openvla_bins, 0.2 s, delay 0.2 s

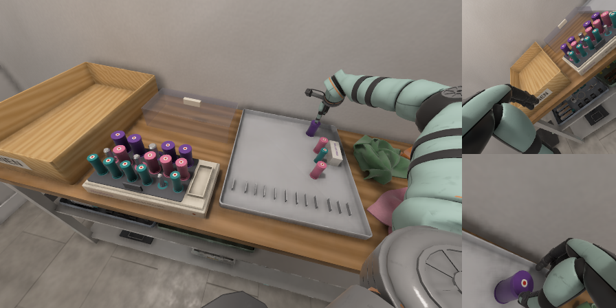R 360 -148 739, -9 68 73, 58 -56 59, 24, tips 13 14 104, 12 65 105, 6 36 62. L -555 86 131, -9 67 73, -6 73 -68, 81, tips 13 10 103, 18 -89 104, 3 -90 105. Base. Head -27 37. Camera 1300, 9 -68 -73

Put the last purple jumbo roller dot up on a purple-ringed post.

127 134 135 130 127 127 98 128 128 128 128 128 128 128 128 128 128 128 128 128 128 128 255 128 128 128 128 128 128 128 128 128 128 128 128 128 128
